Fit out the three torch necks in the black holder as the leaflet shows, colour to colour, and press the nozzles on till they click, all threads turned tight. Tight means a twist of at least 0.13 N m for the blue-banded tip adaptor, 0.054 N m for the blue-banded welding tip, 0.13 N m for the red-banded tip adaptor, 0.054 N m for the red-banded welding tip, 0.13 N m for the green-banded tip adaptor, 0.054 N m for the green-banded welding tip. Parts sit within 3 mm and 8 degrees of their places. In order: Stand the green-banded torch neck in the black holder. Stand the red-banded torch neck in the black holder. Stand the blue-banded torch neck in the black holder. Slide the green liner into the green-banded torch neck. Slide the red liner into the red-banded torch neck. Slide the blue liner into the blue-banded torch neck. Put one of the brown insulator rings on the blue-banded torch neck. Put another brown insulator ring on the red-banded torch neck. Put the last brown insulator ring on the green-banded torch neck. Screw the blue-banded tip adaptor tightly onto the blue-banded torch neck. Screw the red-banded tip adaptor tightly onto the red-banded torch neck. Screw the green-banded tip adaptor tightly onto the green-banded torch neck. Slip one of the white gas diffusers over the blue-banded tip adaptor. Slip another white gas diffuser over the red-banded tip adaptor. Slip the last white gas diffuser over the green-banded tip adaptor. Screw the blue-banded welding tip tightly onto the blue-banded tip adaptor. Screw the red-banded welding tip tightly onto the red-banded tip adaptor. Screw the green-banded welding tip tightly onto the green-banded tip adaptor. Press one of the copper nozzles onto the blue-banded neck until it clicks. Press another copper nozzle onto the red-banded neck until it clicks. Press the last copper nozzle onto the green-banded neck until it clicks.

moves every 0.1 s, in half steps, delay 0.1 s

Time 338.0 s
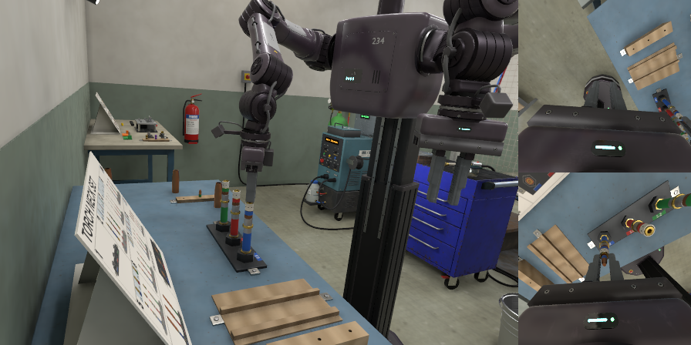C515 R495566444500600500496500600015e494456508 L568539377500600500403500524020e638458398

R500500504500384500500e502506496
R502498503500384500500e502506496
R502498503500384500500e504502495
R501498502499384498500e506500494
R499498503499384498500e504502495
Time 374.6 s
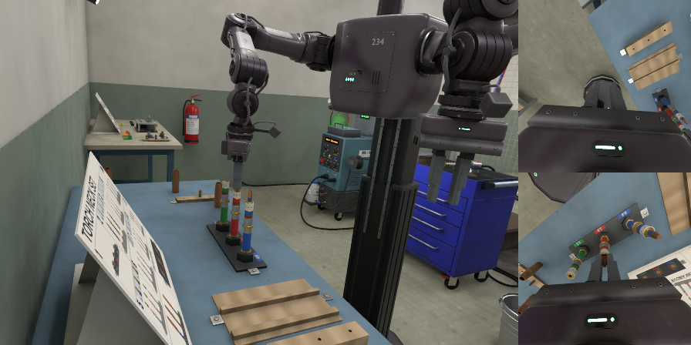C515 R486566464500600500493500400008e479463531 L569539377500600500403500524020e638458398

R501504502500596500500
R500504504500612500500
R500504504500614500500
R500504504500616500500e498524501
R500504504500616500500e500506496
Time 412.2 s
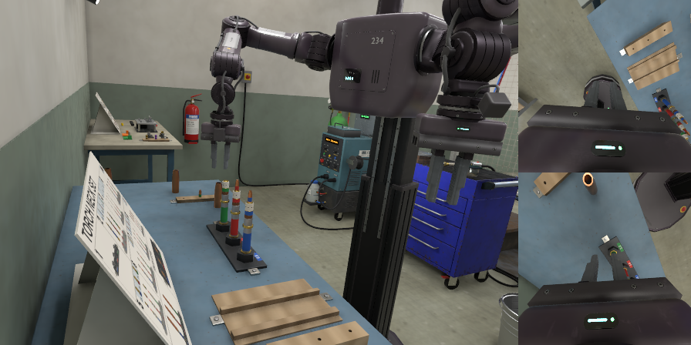C515 R470564504500600500600500501023e474460569 L568539377500600500403500524020e638458398

R457544608500416500500e521546586
R457546608500416500500e525538577
R456546606500418500500e527530566 Le492496498
R458546598499422503500e527522549
R464550589501426502500e521522537 Le494498499
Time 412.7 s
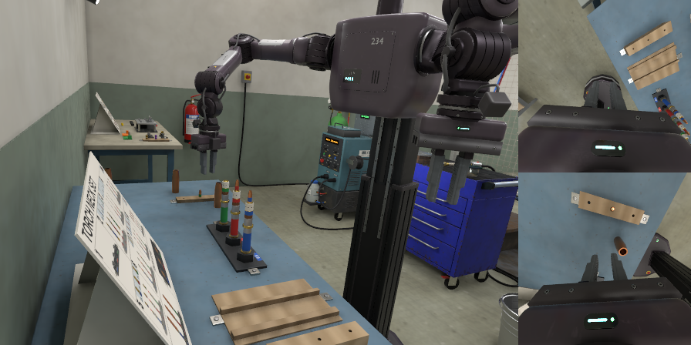C515 R458577533501600500569499572023e481470592 L568538377500600500403500524020e638458398

R473546569500436500500
R483544548500450500500
R491534527499466503500
R498524511499480503500e496512493
R501512502500490500500e500512496
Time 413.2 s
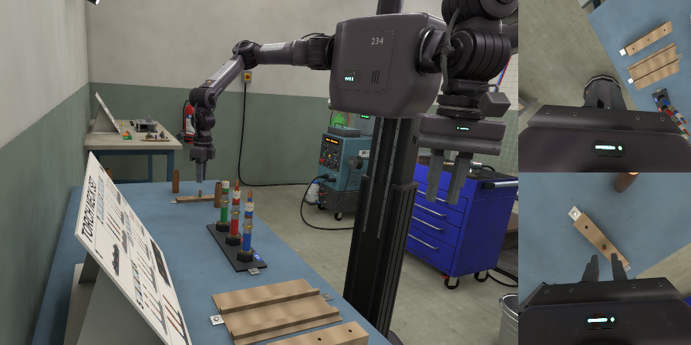C515 R451590550500600500522500597023e484474598 L568539377500600500403500524020e638458398

Re496504493
hold
R500498500
hold
hold
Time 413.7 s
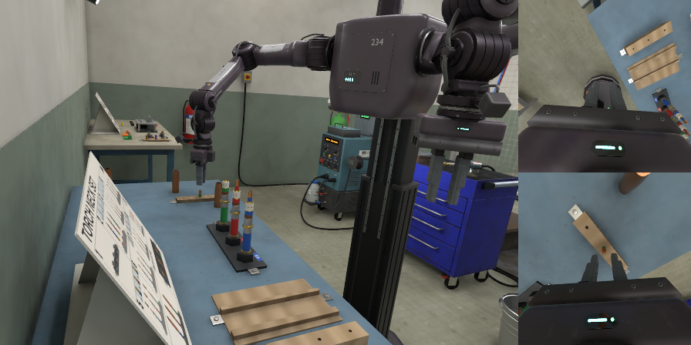C515 R451592550500600500518500598023e484475598 L568539377500600500403500524020e638459398

hold
hold
R503498501
R503498498
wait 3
R500518500
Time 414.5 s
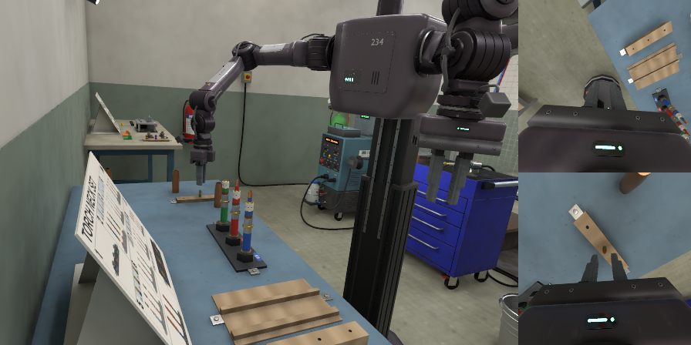C515 R451592550500600500518500598023e484475598 L568539377500600500403500524020e638459398

R499536498
R502542499
R502540499
R501532502
R503522501499500503476
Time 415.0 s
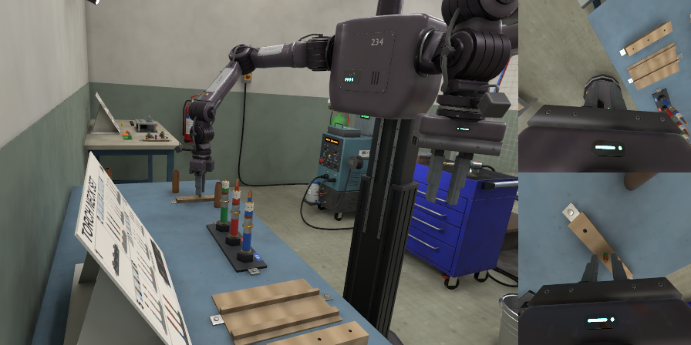C515 R451601549500600500518500598023e482479593 L568539377500600500403500524020e638459398

R504510502
R503502501
hold
hold
hold
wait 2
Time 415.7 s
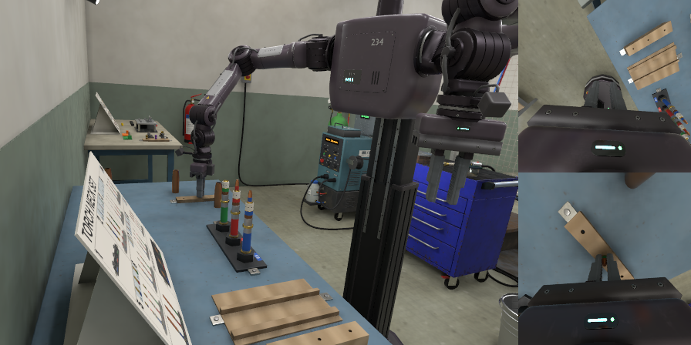C515 R451604550499600500518500598008e481480592 L568539377500600500403500524020e638459398

R502476499500490500500
R503450493500474500500
R509430477497444499500
R519424462499416498500
R527428445500402500500
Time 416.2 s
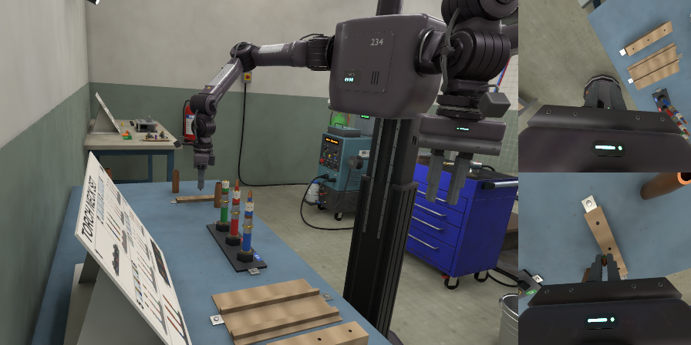C515 R452592546499600500486500599008e483476595 L568539377500600500403500524020e638459398

R531434433500398500500
R533442425502396499500e479474459
R535448421502396499500e474472448
R537452420500396500500e476472440
R537452420500398500500
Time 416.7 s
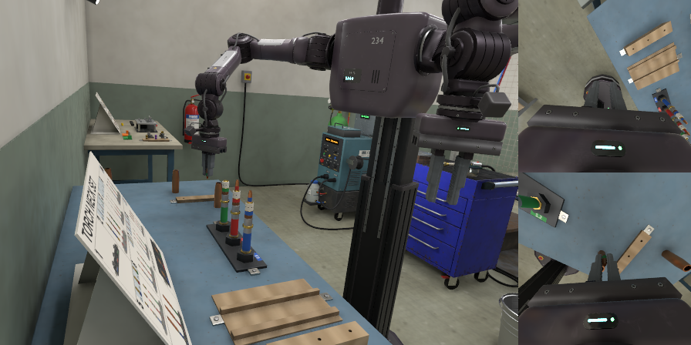C515 R460576526500600500410500543008e479469589 L568539377500600500403500524020e638458398

R538452422500398500500
R538454422500396500500
R536454418500396500500
R536456418499398498500e492462417
R535460421499402498500
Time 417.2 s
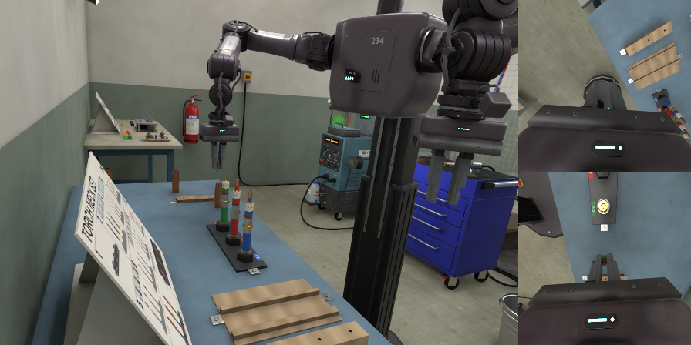C515 R470563503500600500415500447008e475462571 L568539377500600500403500524020e638458398

R533468429500410500500
R528482440500424500500
R520498454500440500500
R513510475499458498500
R506516494497474499500
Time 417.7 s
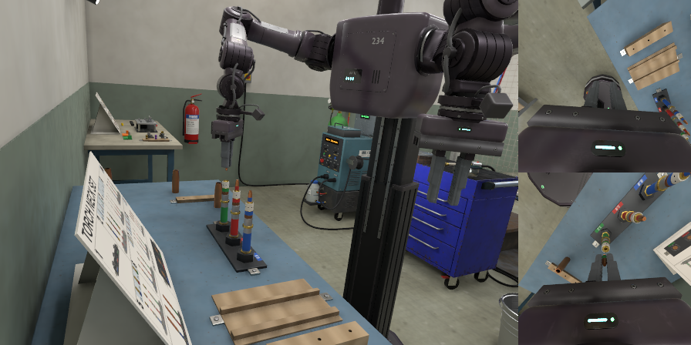C515 R477558485500600500472500404008e475454552 L569539376500600500403500524020e638458398

R501510502498488501500
R500502504500496500500
hold
R501500502
hold
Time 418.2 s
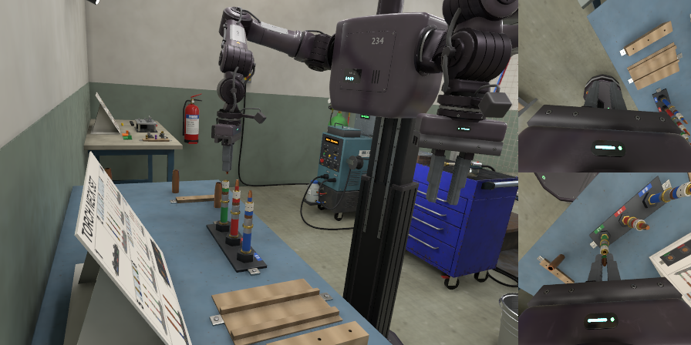C515 R477560485501600500481500402008e475455551 L568539377500600500403500524020e638458398

hold
hold
hold
hold
R500498504
R499498506
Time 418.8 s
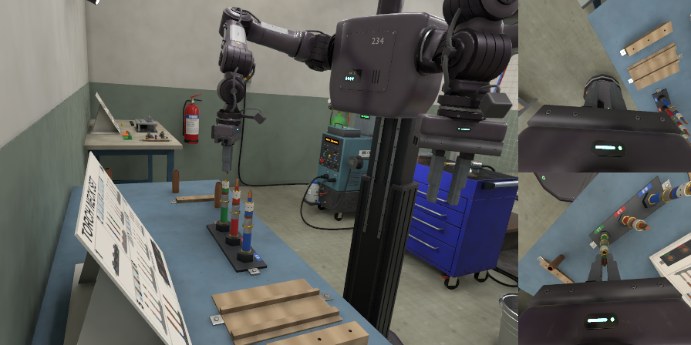C515 R478560485501600500481500402008e475455550 L568539377500600500403500524020e638458398

hold
hold
hold
hold
hold
